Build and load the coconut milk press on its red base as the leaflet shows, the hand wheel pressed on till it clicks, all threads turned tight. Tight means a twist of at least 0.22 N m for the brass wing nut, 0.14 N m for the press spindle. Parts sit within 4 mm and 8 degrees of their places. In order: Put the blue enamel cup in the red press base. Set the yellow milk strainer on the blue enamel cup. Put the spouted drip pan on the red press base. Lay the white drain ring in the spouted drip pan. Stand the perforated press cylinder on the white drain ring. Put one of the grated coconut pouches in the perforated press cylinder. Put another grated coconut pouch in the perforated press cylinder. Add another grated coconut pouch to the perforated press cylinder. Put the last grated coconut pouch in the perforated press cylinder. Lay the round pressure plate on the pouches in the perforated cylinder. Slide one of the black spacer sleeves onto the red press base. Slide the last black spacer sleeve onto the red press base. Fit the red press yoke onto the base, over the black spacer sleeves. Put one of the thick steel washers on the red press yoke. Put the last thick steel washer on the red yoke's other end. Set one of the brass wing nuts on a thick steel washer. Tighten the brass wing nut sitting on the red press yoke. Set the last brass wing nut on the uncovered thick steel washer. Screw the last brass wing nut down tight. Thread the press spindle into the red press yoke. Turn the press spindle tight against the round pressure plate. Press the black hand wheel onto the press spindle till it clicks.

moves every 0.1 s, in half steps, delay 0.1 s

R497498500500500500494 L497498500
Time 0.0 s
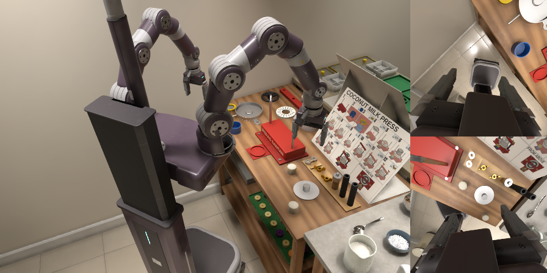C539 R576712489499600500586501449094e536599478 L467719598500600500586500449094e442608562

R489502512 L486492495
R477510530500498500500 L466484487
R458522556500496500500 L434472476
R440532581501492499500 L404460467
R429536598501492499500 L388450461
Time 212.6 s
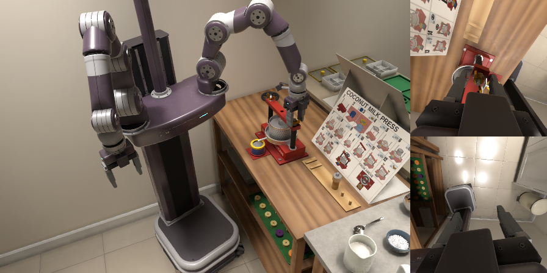C539 R416690436501600500417501444078e413582484 L573719529500600500414500448051e537603539

L506464490501498498500
L525478459500488500500
L546504427500480500500
L558528409500478500500
L562536402500476500500
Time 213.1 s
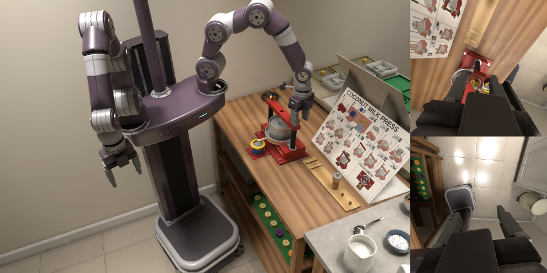C539 R416690436501600500417501444078e413582484 L578716521500600500419500442051e538603535

L563538400498474499500
L562536402497474498500
L559538403497476498500
L559542403498476499500
L555550410498476499500
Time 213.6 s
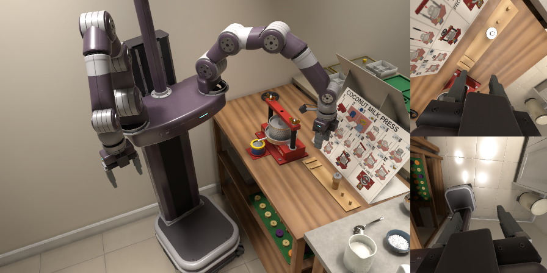C539 R416690436501600500417501444078e413582484 L594726495499600501433500426051e549621520

L549556422497478498500
L534554448497484496500
L517542473497490496500
L505524491
hold
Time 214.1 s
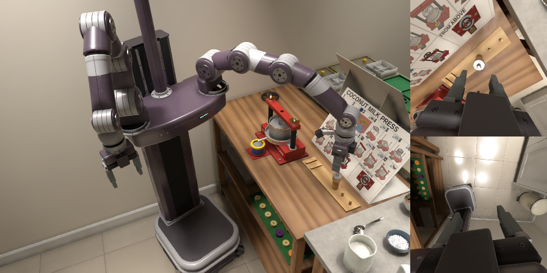C539 R416690436501600500417501444078e413582484 L605739478499600501446500416051e555645511

hold
hold
L502520501500488500500
L504544500500478500500
L504560500500482500500
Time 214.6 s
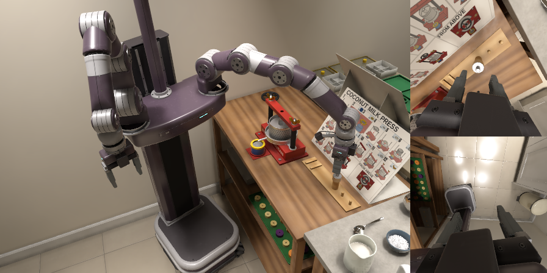C539 R416690436501600500417501444078e413582484 L605741478500600500449500414051e555648511

L502564501
L499550502498498499500
L499532502
L499512502
hold
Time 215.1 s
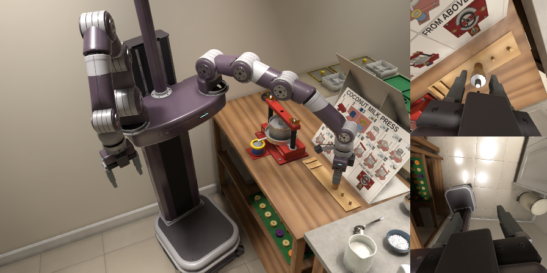C539 R416690436501600500417501444078e413582484 L606755478500600500457500410051e556662510

hold
hold
L499498502500500500460
L499498502500500500460
L497498501500500500461
